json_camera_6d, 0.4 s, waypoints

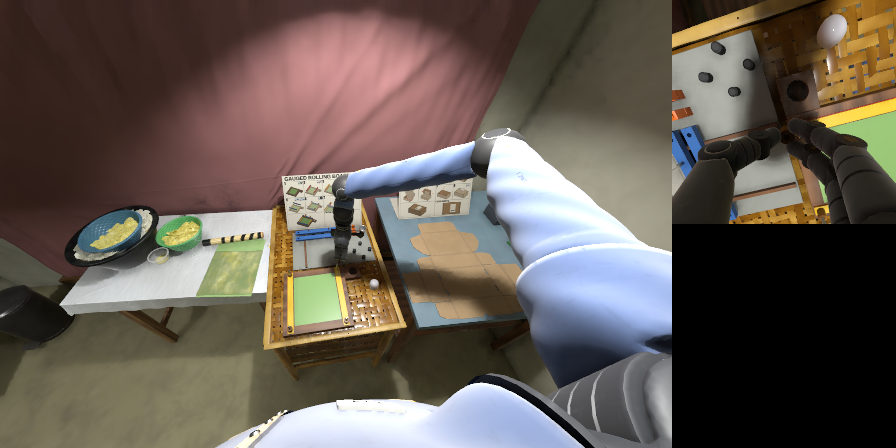R 29 135 1014, 1 69 72, -19 71 -68, 7, tips 0 -15 176, 15 14 178, -15 14 178. Base. Camera 935, 0 -70 -72
{"arm": {"position": [0.029, 0.135, 1.014], "rotation": [0.983, 0.130, -0.133, -0.186, 0.711, -0.678], "gripper": 0.007, "thumb": [0.000, -0.015, 0.176], "index": [0.015, 0.014, 0.178], "middle": [-0.015, 0.014, 0.178]}, "base": [0.000, 0.000, 0.000]}

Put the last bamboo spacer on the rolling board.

{"arm": {"position": [0.005, 0.161, 1.008], "rotation": [0.983, 0.131, -0.131, -0.185, 0.707, -0.682], "gripper": 0.000, "thumb": [0.000, -0.010, 0.174], "index": [0.015, 0.010, 0.177], "middle": [-0.015, 0.010, 0.177]}, "base": [0.000, 0.000, 0.000]}
